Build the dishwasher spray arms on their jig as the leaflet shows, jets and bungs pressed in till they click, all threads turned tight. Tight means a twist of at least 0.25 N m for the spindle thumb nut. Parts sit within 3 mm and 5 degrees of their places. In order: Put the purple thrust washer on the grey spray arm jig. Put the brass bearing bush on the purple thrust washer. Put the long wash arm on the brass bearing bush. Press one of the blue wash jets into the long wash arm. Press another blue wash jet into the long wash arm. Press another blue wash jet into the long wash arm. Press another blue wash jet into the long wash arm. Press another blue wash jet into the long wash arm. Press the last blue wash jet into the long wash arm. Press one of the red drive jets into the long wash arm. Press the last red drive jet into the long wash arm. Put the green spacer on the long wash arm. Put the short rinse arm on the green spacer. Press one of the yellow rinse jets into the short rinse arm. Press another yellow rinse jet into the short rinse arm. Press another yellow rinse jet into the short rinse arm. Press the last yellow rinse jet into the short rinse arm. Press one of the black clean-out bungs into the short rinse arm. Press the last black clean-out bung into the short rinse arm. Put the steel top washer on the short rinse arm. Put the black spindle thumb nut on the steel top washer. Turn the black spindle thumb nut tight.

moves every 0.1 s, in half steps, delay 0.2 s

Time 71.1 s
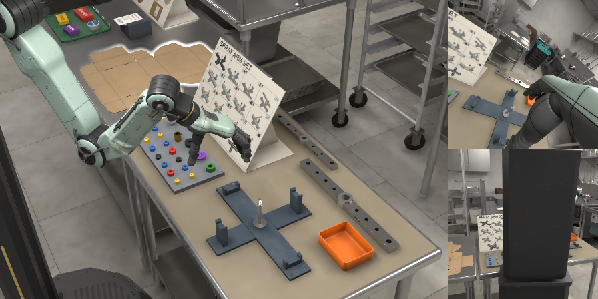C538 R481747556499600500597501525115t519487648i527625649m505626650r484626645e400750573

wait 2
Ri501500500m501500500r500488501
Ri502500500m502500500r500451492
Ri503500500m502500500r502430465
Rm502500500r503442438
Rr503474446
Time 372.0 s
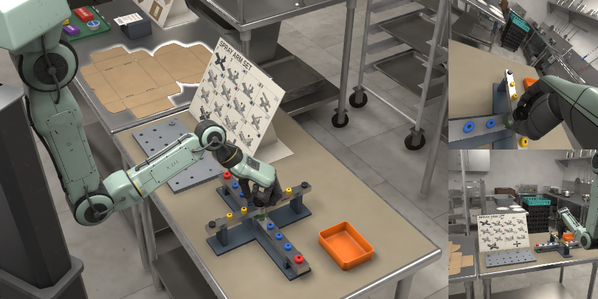C538 R509789557500600500596500474028t519531649i531579650m508578650r487551568e405749519

R505498502500574500500t505520495
R505498502498578501500
R504498500498582501500
R504498500498568501500
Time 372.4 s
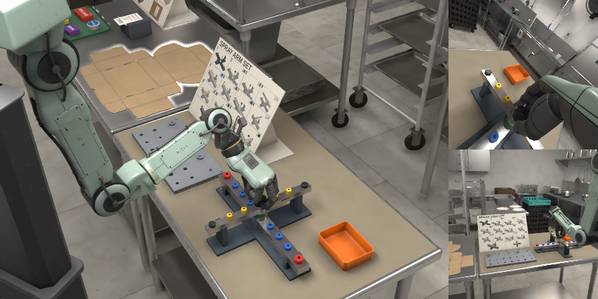C538 R509789557500600501568500427028t519531649i531579650m508578649r487551568e416747527

R504498500498546501500t503518496i499491498m500494498
R504498500498522501500t501507498i500496499m500497499
R504498500500502500500t501500500i500501500m500501500
R504498500500484500500t501500500
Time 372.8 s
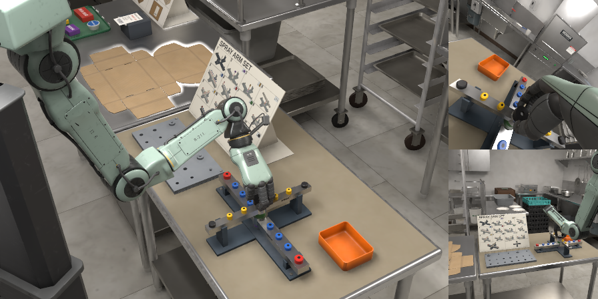C538 R509789557500600500537500407029t519531649i531579650m508578650r487551568e425745534

R504498500500470500500t501500500i500501500m500501500
R502500499500450500500t501500500i500501500m500501500
R500500500500428500500t501499500i500503500m500502500
R497498499499422498500t500496500i500506500m500506500r500499502
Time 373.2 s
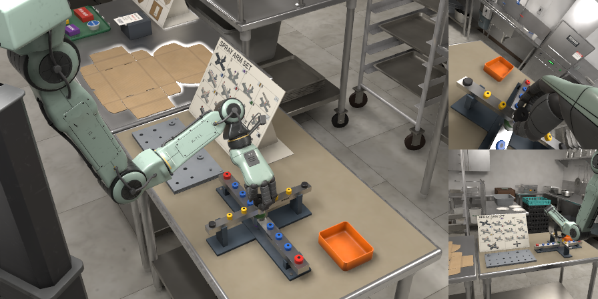C538 R509789557500600500557500418033t519528649i531580650m508580650r487551568e420746530

R497498499499424498500m500507500r500498506
R500500500499426498500t500498500m500504500r500497508
R500500500502432499500t500500499r500498508
R500500500502438499500
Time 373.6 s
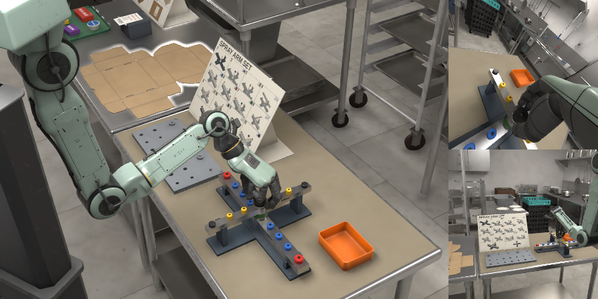C538 R509789557500600499593500464042t519525649i531586650m508587650r487549573e408749521

R499500498501440497500r500500503
R499502498500440500500r500500502
R500500500500442500500
R500500500502444499500
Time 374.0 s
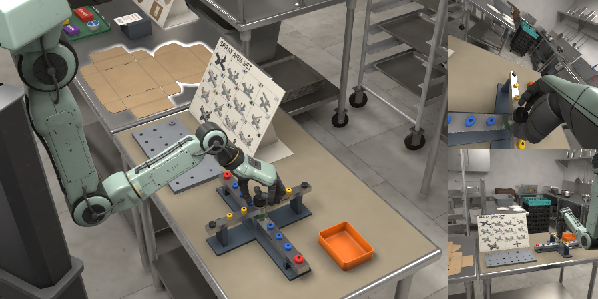C538 R509789557500600499599501510042t519526648i531586650m508587650r487548579e402749517

R500500500502444499500
R499500498500444500500
R499502498500442500500
R502500499501442502500
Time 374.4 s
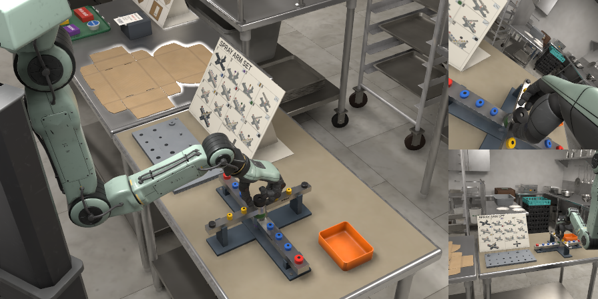C538 R509789557500600499586500552042t519526648i531586650m508587650r487548580e404749517

R502500499501438502500
R502500499500432500500t500501500
R500502500498428501500
R500502500499422503500
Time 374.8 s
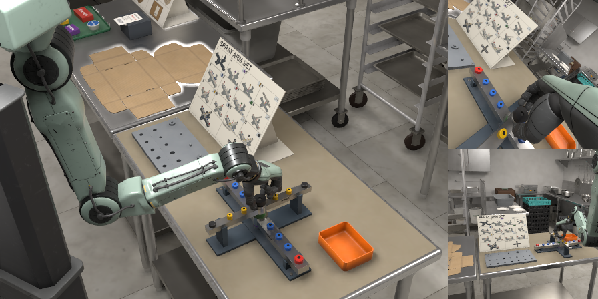C538 R509789557501600500551499586042t519526648i531586650m508587650r487548580e414748518

R500500500499416503500
R503500501499414503500
R501500502499416503500i500497499m500499500
R500498500499434503500t500503500i500493499m500496500
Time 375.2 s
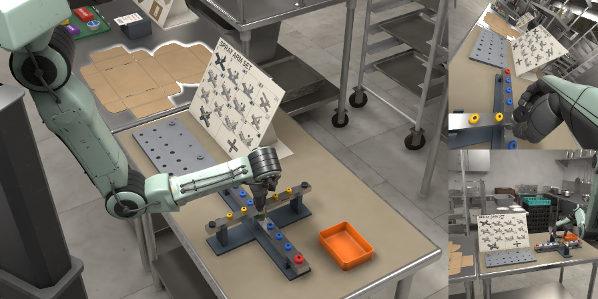C538 R509789557501600500491500600041t519526648i531586650m508587650r487548580e432744519

R498498501499456503500t500507500i500491500m500492500
R498500501499476503500t500510500m500490500
Rt500501500i499500500m500500499
R499500498498498501500t501506498i499497498m500500498r500501498
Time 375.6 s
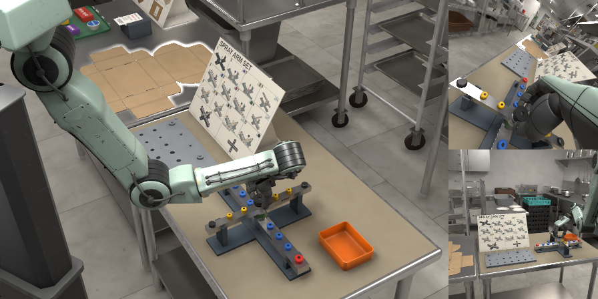C538 R509789557500600501455500589030t520531649i531580651m508579650r487548580e443740521

Rt501510497i499495498m500499498r500500496
R498500501500502500500m500497499
R498498501500512500500t501510498i499492498m500495499r500500497
R498500501500526500500r500500497
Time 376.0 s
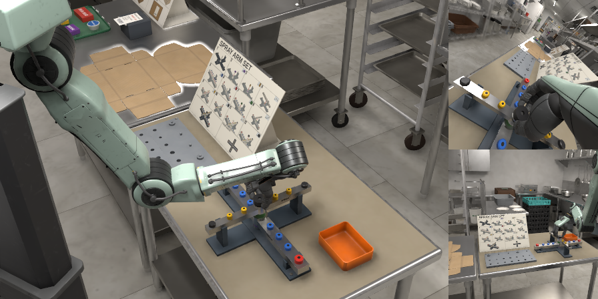C538 R509789557500600500455500590030t519532648i531581650m508580649r487548576e443740521

R498500501500550500500r500500497
R500500500500574500500t502511498r500501497
R500498500500584500500t502514497i499492498m500496499r500501497
R500498500501584497500t502515496m500495498r500501497
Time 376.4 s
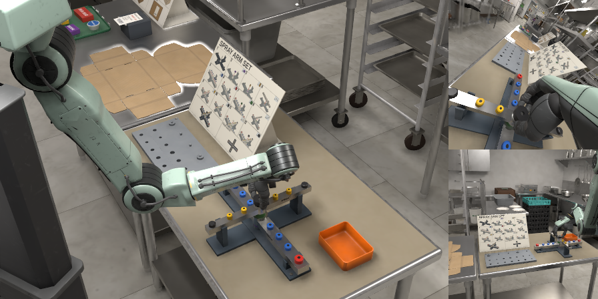C538 R509789557499600500491500600029t519531648i531580650m508579649r487549572e433744519

R500498500501580497500t502516496i499491498m500494498r500501497
R498498501501576497500t502517496i499490498
R501498502501572497500r500501498
R501498502499568498500
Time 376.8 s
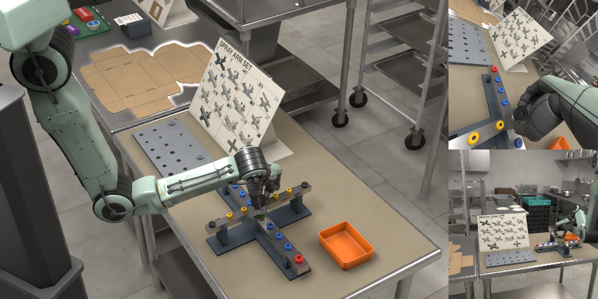C538 R509789557499600500550501587028t519532648i531579650m508579649r487550569e415748518

R501498502499562498500
R501498502501560497500
R501498502501560497500
R501498502499558498500
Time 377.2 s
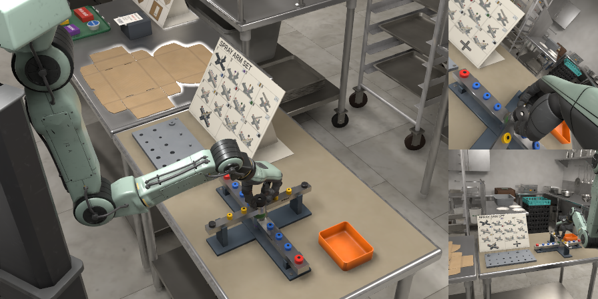C538 R509789557499600500585501553028t518531648i531579650m508578649r487551568e404749517

R501498502499558498500t504517496r500501500
R501498502499558498500
R503498501500558500500
R504498503500560500500
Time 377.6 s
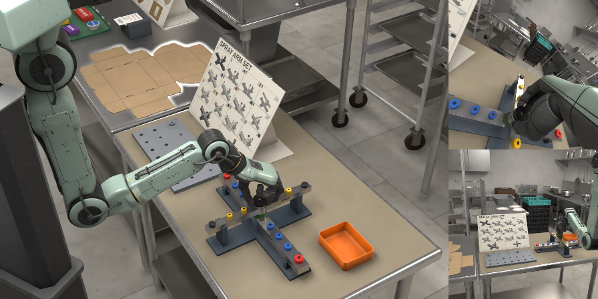C538 R509789557500600500599500510028t518532648i531579650m508579649r487552568e402749517

R504498503499560498500
R504498503500562500500
R504498503498568501500
R504498503498574501500
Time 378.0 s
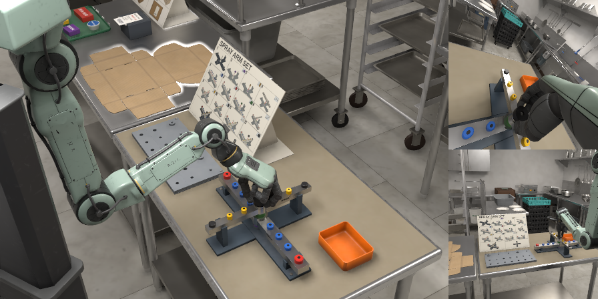C538 R509789557500600501594500465028t519531648i531579650m508578649r487552568e406749520

R504498503498578501500
R505498502498582501500t505517496
R504498500498572501500
R504498500498552501500i498492498m500495499
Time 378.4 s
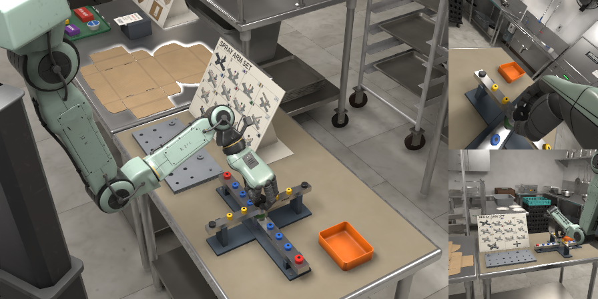C538 R509789557500600500558500418028t518531648i531579650m508578649r487552568e419747530

R504498500498526501500t502508498i499496499m500498499
R504498500500504500500t499500500i501500500m500501500
R504498500500486500500t500499500i501500500
R504498500498474501500i500501500m500501500
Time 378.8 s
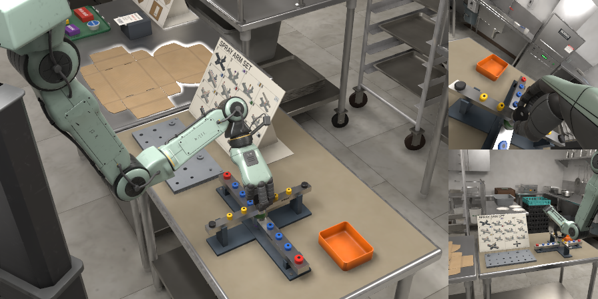C538 R509789557501600500537500407030t518530648i531579650m508579649r487552568e424745534

R503500501498454501500t501500500m500501500
R500500500500432500500t500499500i500502500m500502500
R497498499500422500500t500496500i500505500m500505500
R497498499500424500500i500504500
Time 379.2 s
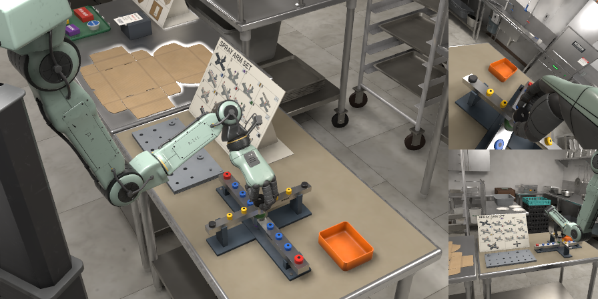C538 R510789557500600500573500431034t518528649i531581650m508581649r487552568e417747528

R499500498502426499500t500498500i500504500r500499503
R500502500502430499500t501500500r500499506
R500500500501436497500t501501500m500501501r500499506
R500500500501440497500r500499506
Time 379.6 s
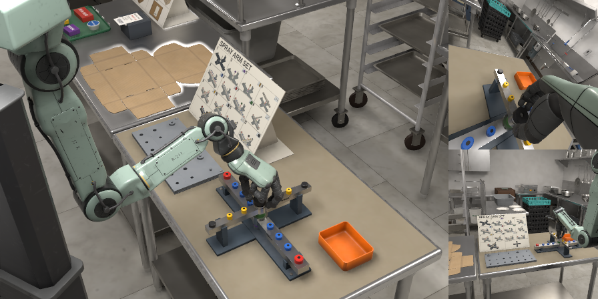C538 R509789557499600500596501474041t518525649i531585650m508585649r487551571e406749519

R499500498500442500500r500499505
R499500498500444500500r500498505
R500500500502444499500
R500502500502444499500
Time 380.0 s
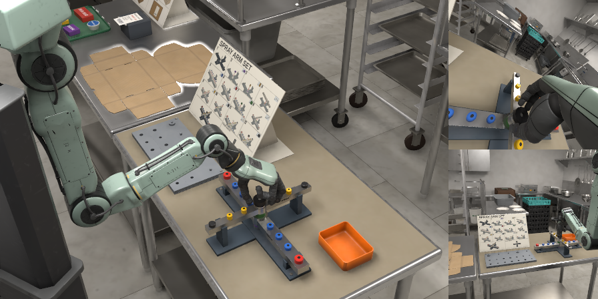C538 R509789557500600499598500519041t519526649i531586650m508586650r487549578e402749517

R500502500500442500500
R499500498500442500500
R502500499501442502500
R502502499499438503500
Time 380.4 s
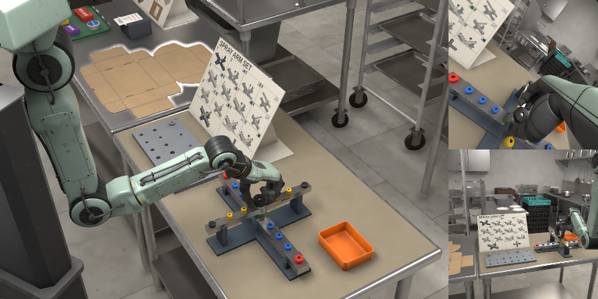C538 R509789557501600500581500559041t519526649i531586650m508586650r487548579e405749517

R500500500498434501500
R500500500501430502500
R500500500501422502500
R500500500499416503500
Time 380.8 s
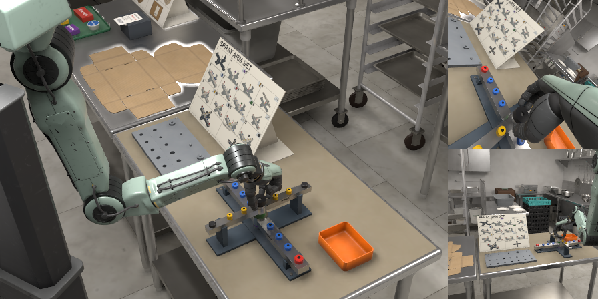C538 R509789557501600500542500591041t519526649i531586650m508586650r487548579e417748518

R502502499499416503500
R502500499499416503500i499499500
R500498500499428503500t500504500i499495500m500496500
R498498501499450503500t500507500i500492500m500493500
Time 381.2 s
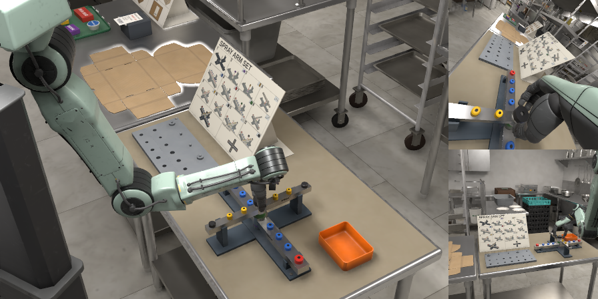C538 R509789557501600501479500598041t519526649i531586650m508586650r487548579e435743519

R498500501498472501500t500510500i500494500m500490500
Rt500504500i500499500m500495500
Rt500501500i500497500m500499500
Rt501507498i499494498m500497498r500500499
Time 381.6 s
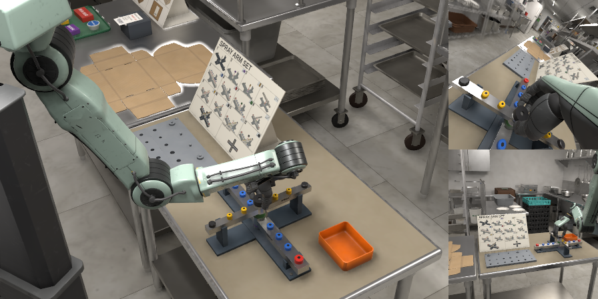C538 R509789557501600501455500589030t519531649i531581651m508579651r487548579e442740521

Rt501514496i499490497m500494497r500500496
Rt502519495i499489497m500492497
R499498498498502501500r500500496
R499498498500516500500m500492497r500500497
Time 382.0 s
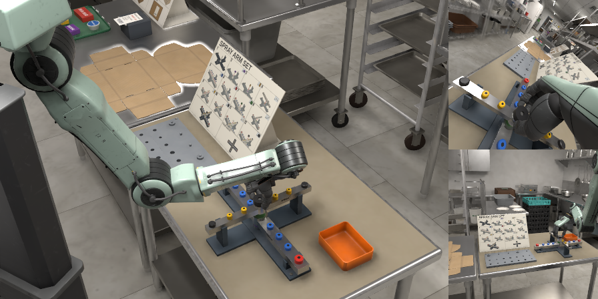C538 R509789557500600500455500589028t519532648i531580650m508578650r487548576e443740521

R500500500500534500500r500500497
R499500498500558500500r500501497
R497500499500576500500
R498500501502582499500r500501497
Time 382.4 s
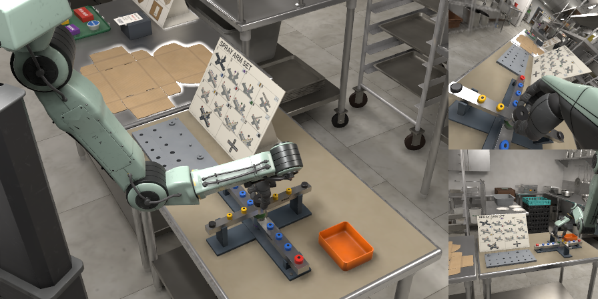C538 R509789557500600500480500598028t519532649i531579650m509578650r487549572e436743520

R498498501501584497500
R498498501499580498500r500501497
R500498500499574498500
R500498500501570497500
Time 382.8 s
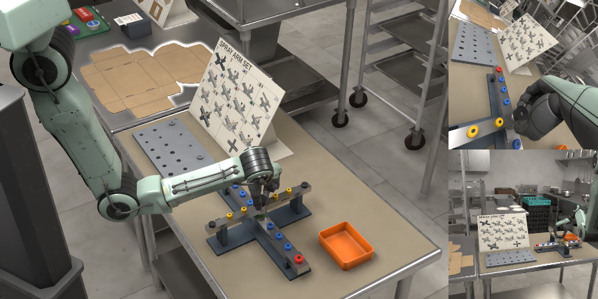C538 R509789557499600499547501588028t518532649i531579650m508578649r487550568e418748518

R498498501501566497500t503518495r500502499
R500498500501562497500
R501498502499560498500
R501496502499560498500
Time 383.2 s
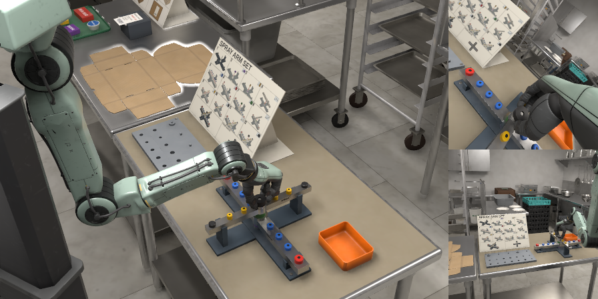C538 R509789557499600500580500559028t519532649i531579650m508578649r487552567e406749517

R501496502501558497500
R501496502501556497500
R501496502500556500500
R502496504500558500500
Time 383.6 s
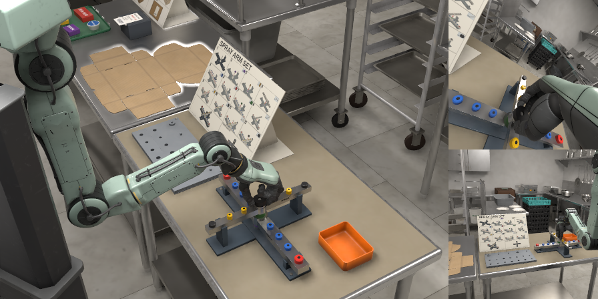C538 R509789557500600500598500518028t519532648i531579650m508578649r487552567e401749516

R502496504500560500500
R502496504500562500500t505518495
R504498503498566501500
R504498503498570501500
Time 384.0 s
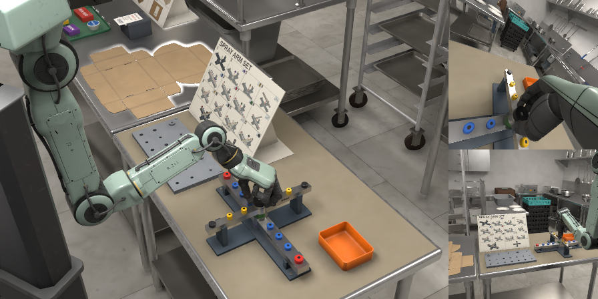C538 R509789557500600501596500473028t518532648i531579650m508578649r487552567e405749519

R504496503498574501500
R504498503498578501500
R504498503500580500500
R505496502500566500500
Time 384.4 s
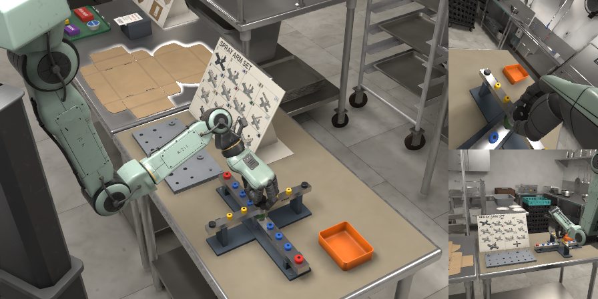C538 R509789557500600500567500425028t519531648i531579650m508577649r487552567e416747528

R505498502498544501500t503515497i498492498m499495498
Rt502506499i499497499m500498499
R504498500499498503500t501500500i500501500m501500500
R504498500501482502500t501500500m501501500
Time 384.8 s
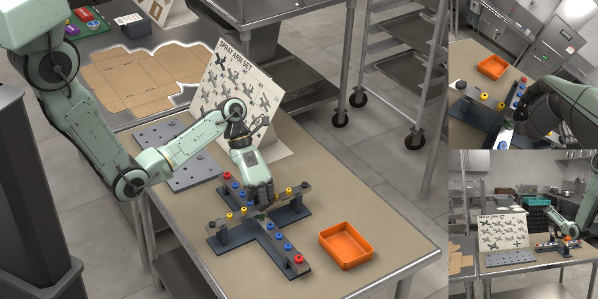C538 R509789557501600500537500407029t518531649i531579650m508578649r487552567e424745534

R503498501500470500500t501500500i501501500m500501500
R501498502500448500500t501500500i500501500m500501500
R501500502500428500500t501498500i500503500m500502500
R500500500500422500500t500495500i500506500m500507500r500499503
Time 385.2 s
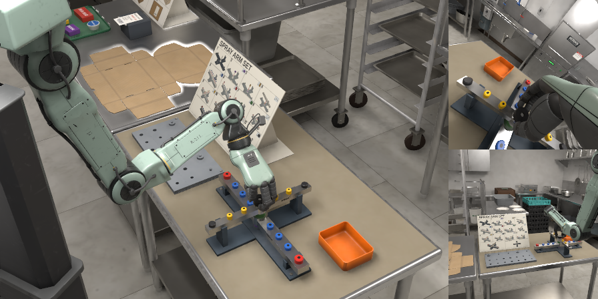C538 R509789557500600500558500419032t519529649i531580650m508580650r487552567e419746530

R499498498499424498500m500508500r500498506
R500500500499428498500t500499500i500503500m500505500r500499506
R500502500500434500500m500501500r500499507
R499500498502438499500r500499506
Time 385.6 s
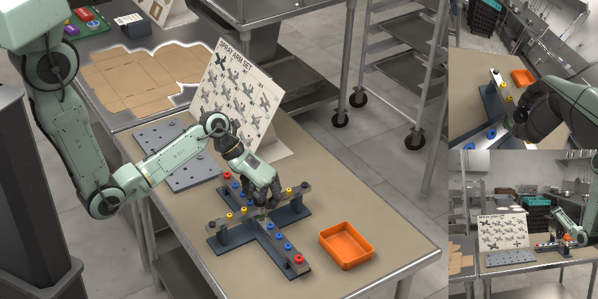C538 R509789557500600499594500465043t519525649i531586650m508587650r487550572e408749521

R497500499502440499500m500499500r500498505
R497502499502442499500
R500500500502442499500
R500500500500444500500
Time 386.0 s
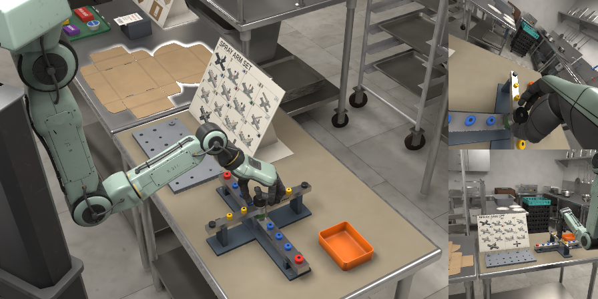C538 R509789557500600500599500511042t519526649i531586650m508586650r487548579e402749517

R499502498500444500500
R499502498500442500500
R502500499501442502500
R502500499501440502500
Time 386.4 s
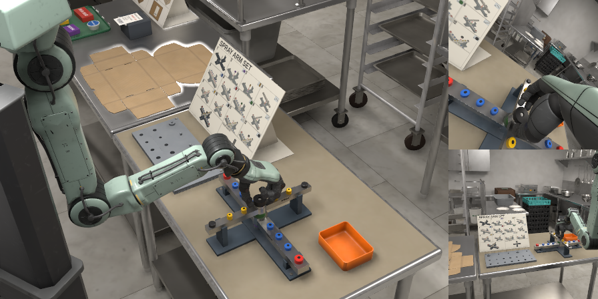C538 R509789557500600499585500553042t519526649i531586650m508586650r487548579e404749517

R500502500500434500500
R500502500500432500500
R500502500499428503500
R500500500499420503500
